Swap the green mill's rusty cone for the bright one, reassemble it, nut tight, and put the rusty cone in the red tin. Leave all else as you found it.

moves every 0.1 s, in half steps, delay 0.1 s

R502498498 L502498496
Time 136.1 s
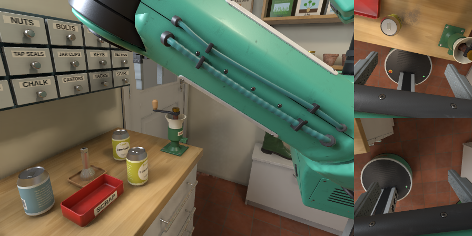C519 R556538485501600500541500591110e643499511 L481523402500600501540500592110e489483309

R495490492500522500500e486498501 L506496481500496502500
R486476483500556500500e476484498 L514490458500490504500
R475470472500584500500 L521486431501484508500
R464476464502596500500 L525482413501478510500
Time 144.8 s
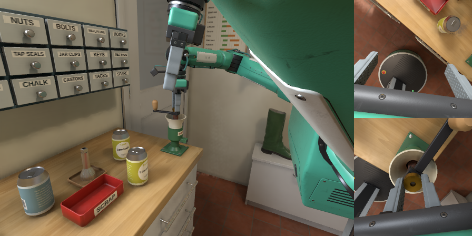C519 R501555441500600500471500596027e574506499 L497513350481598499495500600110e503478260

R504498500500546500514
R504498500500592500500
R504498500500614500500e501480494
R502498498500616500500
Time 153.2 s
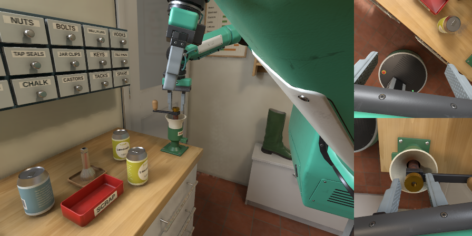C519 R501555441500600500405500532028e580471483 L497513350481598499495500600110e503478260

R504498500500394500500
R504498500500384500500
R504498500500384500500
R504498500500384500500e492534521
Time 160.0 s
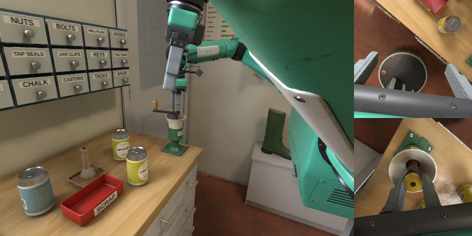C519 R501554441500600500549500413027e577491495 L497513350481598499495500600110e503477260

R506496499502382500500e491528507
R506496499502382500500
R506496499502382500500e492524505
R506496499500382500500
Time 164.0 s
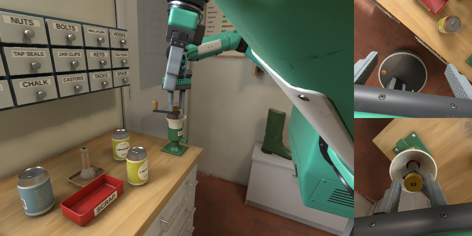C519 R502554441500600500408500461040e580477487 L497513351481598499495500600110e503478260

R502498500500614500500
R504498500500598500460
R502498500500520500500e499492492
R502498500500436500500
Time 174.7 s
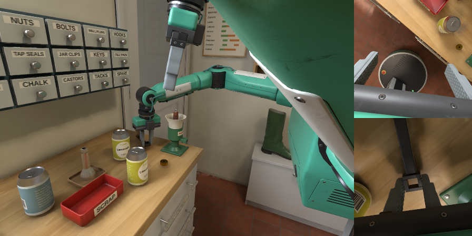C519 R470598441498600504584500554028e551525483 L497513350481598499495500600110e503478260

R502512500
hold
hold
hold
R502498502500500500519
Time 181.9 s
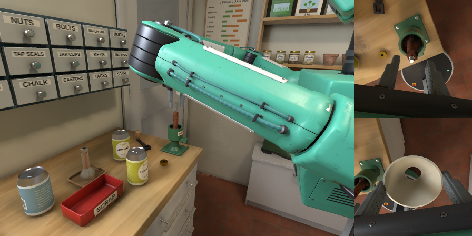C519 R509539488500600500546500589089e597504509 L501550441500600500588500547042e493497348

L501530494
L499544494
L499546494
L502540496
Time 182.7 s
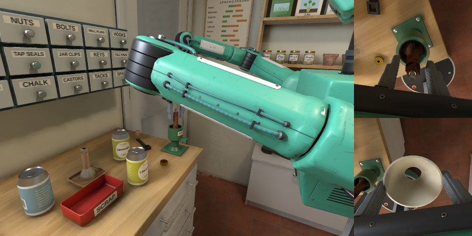C519 R509539488500600500546500589089e597504509 L501563441500600500588500547042e490504348

L502498496500500500460
L502498496500500500460
L502498496500500500464
L502498498
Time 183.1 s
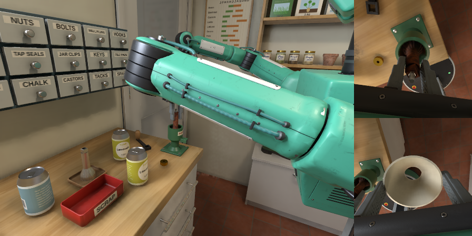C519 R509539488501600500546500589089e597504509 L501564440500600500588500547021e490504348

hold
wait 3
L502474498
L502448498
L502416498
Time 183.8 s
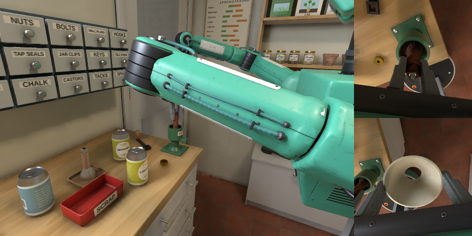C519 R509539488501600500546500589089e597504509 L501561440500600499588500547021e491502348

R504496496500500502500 L502396498
L500382498e524448503
L500384496e526448503
L497400488500496500500e520458498
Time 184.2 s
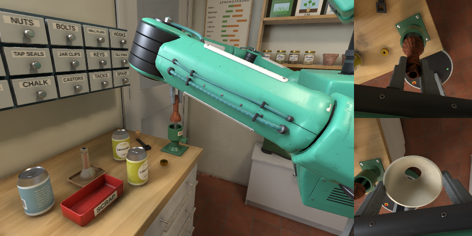C519 R509539488500600500546500589089e597504509 L501540441500600500588500547021e495492348

L487424475500492500500e509470487
L468454447500488500500e488484457
L452478421502484500500e470492429
L442498403502480500500e463502411
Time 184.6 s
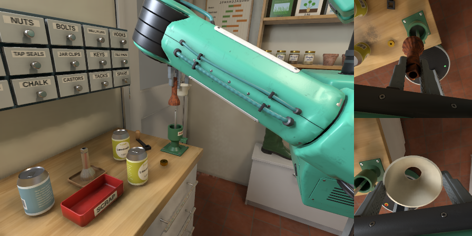C519 R509539488500600500546500589089e597504509 L497527434500600500585500552021e493487339

L439510398500478500500e464508407
L442520402498478500500e467516413
L444524405498480500500e471520413
L444530403500480500500e475522410
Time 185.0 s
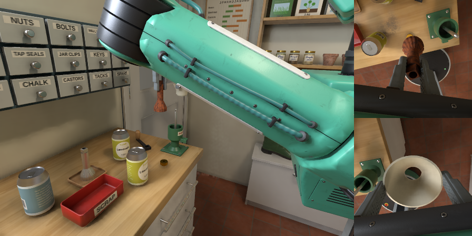C519 R509539488500600500546500589089e597504509 L484530413500600500576500565021e486489318

L442532403500480500500e481522412
L442534403500478500500e485524415
L444536405500478500500e490526419
L446540405498480500500e492530420
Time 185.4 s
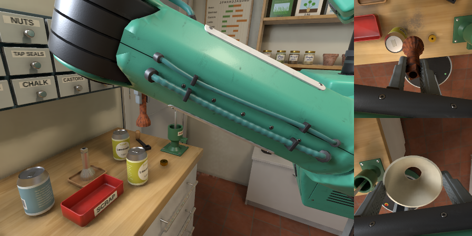C519 R509539488500600500546500589089e597504509 L472537393500600500565500576021e483494299

R502496498 L446540407498480500500e496530424
L446544407500480500500e498532426
L446546409500478500500e501534430
L449552413500478500500e503534435
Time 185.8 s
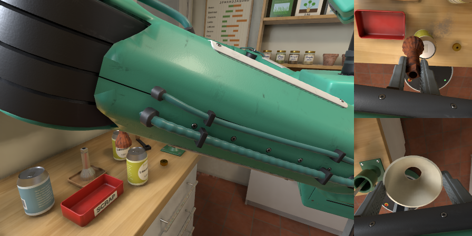C519 R509539488500600500546500589089e597504509 L460547374500600500553500585021e483500282

L451554419500480500500e504534443
L463554435500484500500e503532455
L475548454500488500500
L490528477498492502500
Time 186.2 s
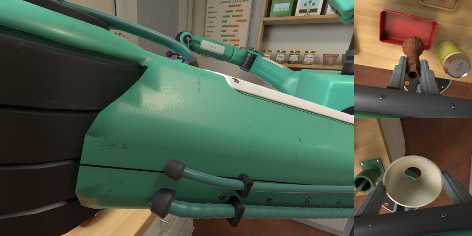C519 R509539488500600500546500589089e597504509 L450559359501600500541499591021e484507271

L499508492
L504496502500500500500
hold
hold
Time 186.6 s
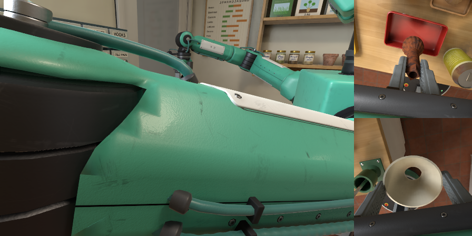C519 R509539488500600500546500589089e597504509 L449562357500600500539500592021e484508271

hold
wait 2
L504494500
hold
hold
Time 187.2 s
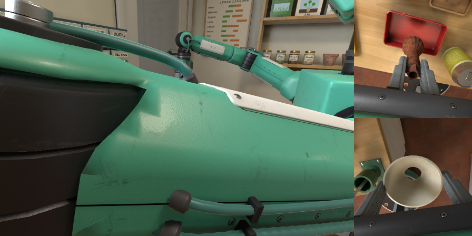C519 R509539488500600500546500589089e597504509 L450562358500600500539500592021e484507271

hold
L487510507
L473528515
L477552512
L492568505
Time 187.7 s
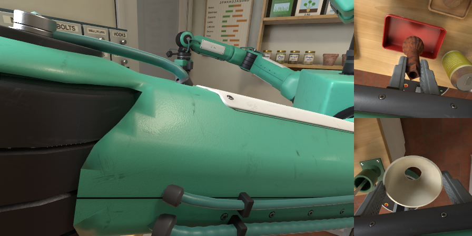C519 R509539488500600500546500589089e597504509 L446566360500600500539500592021e482510274

L502560500
L504542498
L504528498e497510506
L502522498e497508506
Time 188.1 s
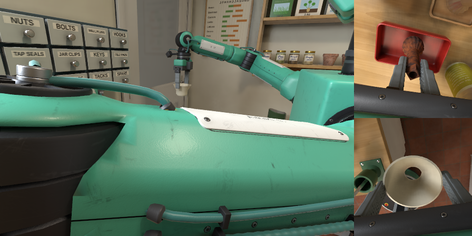C519 R509539488500600500546500589089e597504509 L445578360500600500539500592021e481515274

L502510500e497502508
hold
hold
hold
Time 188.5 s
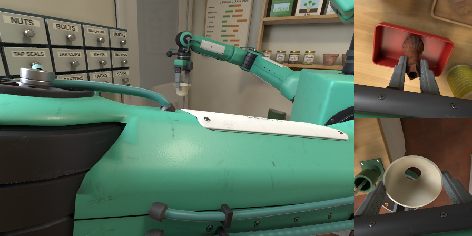C519 R509539488500600500546500589089e597504509 L445580360500600500539500592021e481515274

L502506500500500500521
hold
hold
hold
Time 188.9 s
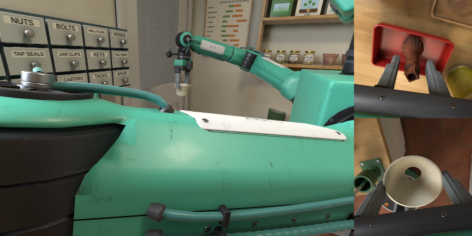C519 R509539488500600500546500589089e597504509 L445581360500600500539500592042e481515275

L502492498
L502468498
L500444500
L497432506502502504500
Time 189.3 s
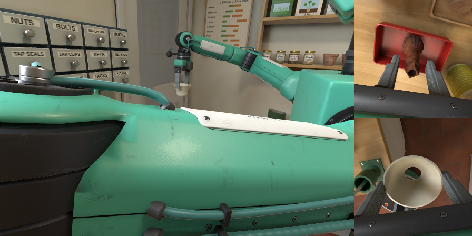C519 R509539488500600500546500589089e597504509 L445575360500600500539500592042e482513274

L490434517503504506500
L474448543505506510500
L459466569505508512500
L449484586507510513500
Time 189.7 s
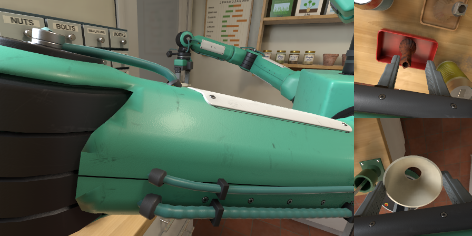C519 R509539488500600500546500589089e597504509 L440564369494600503543499590042e481509281

L447494586507508513500e487498584
L455500571505508514500
L467500554505506512500
L483500528
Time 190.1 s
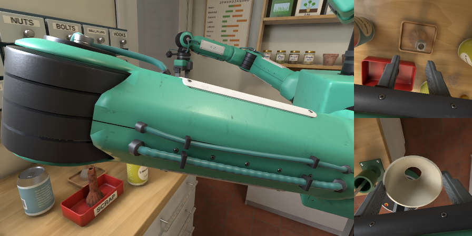C519 R509539488500600500546500589089e597504509 L430564384486599508548500588042e478509296

L493500509
hold
hold
hold
hold
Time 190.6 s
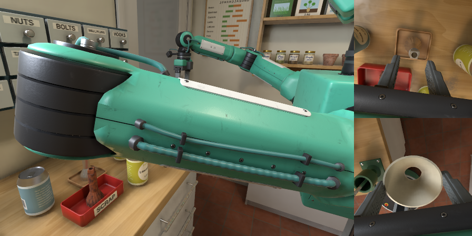C519 R509539488500600500546500589089e597504509 L429564386485599508548500588042e478509297

hold
L502498496
hold
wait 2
L500524502
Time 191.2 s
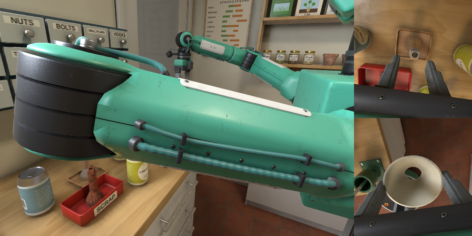C519 R509539488500600500546500589089e597504509 L429564385485599508548500588042e478509297

L499550506
L497564506
L494558505
L496548502
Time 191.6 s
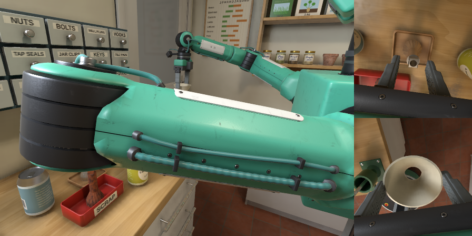C519 R509539488500600500546500589089e597504509 L428576387485599508548500588042e477515298

L498534502
L498516500
hold
L502498498
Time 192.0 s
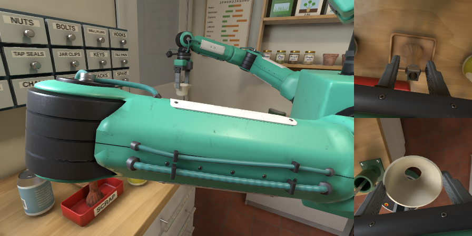C519 R509539488500600500546500589089e597504509 L427581387485599508548500588042e477518299

L502498498500500500460
L502498498500500500460
L502498500500500500462
hold
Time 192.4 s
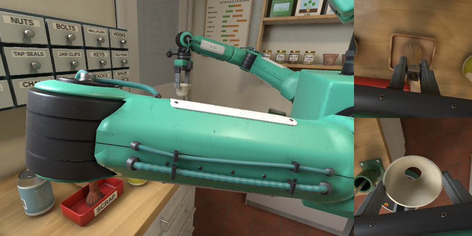C519 R509539488500600500546500589089e597504509 L427581387485599508548500588022e477518299

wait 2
L502478498
L506454499
L523428508500502502500
L544416518e507458509
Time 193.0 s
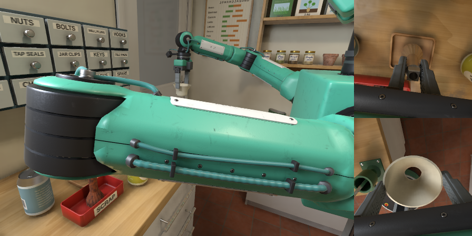C519 R509539488500600500546500589089e597504509 L427575388485599508548500588022e477514299

L563418528500502500500e509454513
L574426535500504500500e510458517
L580434536e508464521
L582440536500502500500e508468521
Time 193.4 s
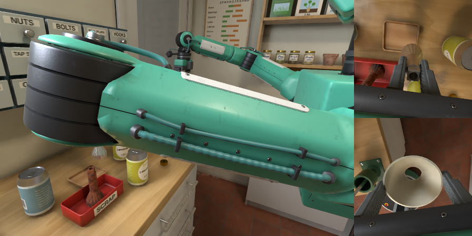C519 R509539488500600500546500589089e597504509 L441560394485598508550501586022e479505301

L587442539502502500500e511466525
L587446539502504500500
L589444539
L589448539500502500500
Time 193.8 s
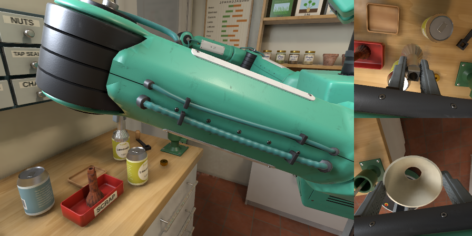C519 R509539488500600500546500589089e597504509 L458549402485598509552500585022e482497306

L590450539500502500500
L589452539
L591452541500504498500
L590452539e521466548
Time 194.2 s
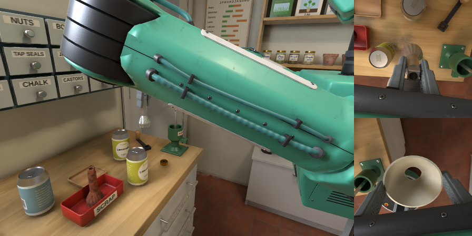C519 R509539488500600500546500589089e597504509 L477539411485599509553500585022e485490315

L590454539502504500500e525464548
L589456539e527466547
L576464532500502500500
L559470524500502500500
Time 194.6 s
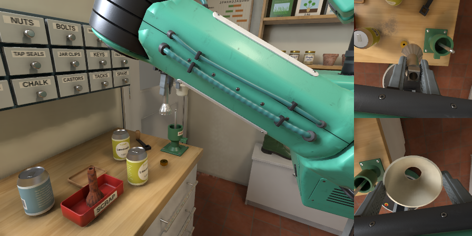C519 R509539488500600500546500589089e597504509 L496530420486599509555500584022e491483324

L531484511
L510492501
hold
L502496496
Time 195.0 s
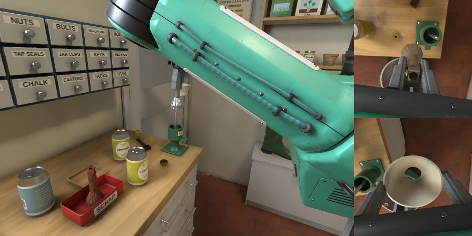C519 R509539488500600500546500589089e597504509 L501528423486599509556500583022e492482326

L502496502
L502496524
L499498548500498500500
L499504570
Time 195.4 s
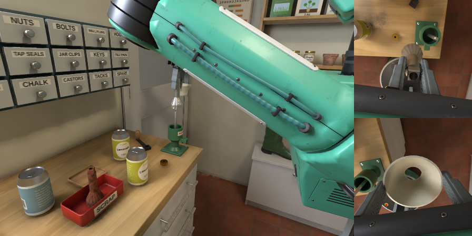C519 R509539488500600500546500589089e597504509 L501528426486599509555500583022e493482332

L500508574500498498500
L502516554
L501522528500498500500
L501522508
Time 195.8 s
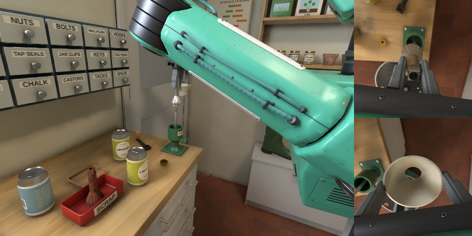C519 R509539489500600500546500589089e597504509 L501531440487599508554500584022e496485343

L500520500
L502522498
L502520498
L502510496
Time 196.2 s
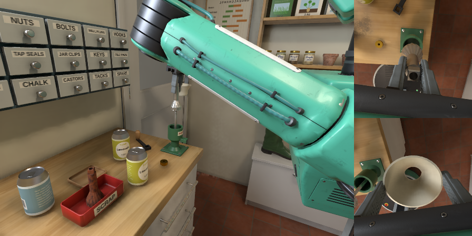C519 R509539488500600500546500589089e597504509 L500536441487599508554500584022e495488344

hold
L504496496
hold
L502500498
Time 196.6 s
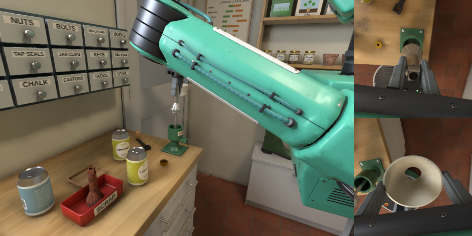C519 R509539488500600500546500589089e597504509 L501537441487599508554500584022e495488344

L502520498e496508502
L502546496e492518503
L502568496e486532503
L502580496e484540506
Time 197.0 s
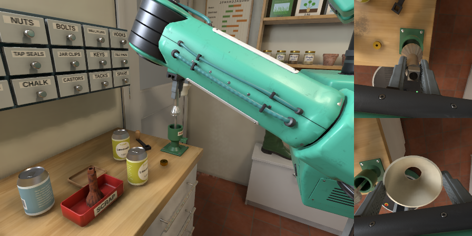C519 R509539488500600500546500589089e597504509 L500544441486599508554500584022e494491344

L502578496e485540508
L502566496e489534507
L504546496e493526507
L504530496e497516506
